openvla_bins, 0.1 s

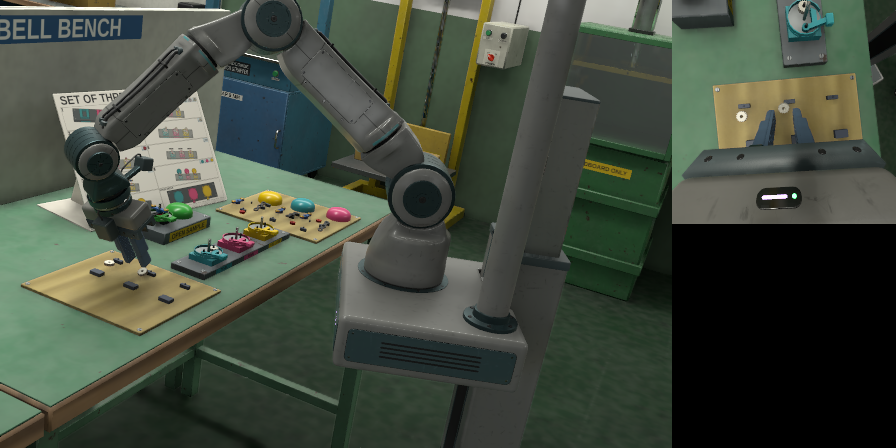R -350 58 1386, 15 75 64, 88 19 -43, 25. Base. Camera 595, 15 -93 -32

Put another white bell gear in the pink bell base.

128 130 130 128 128 128 57 128 128 128
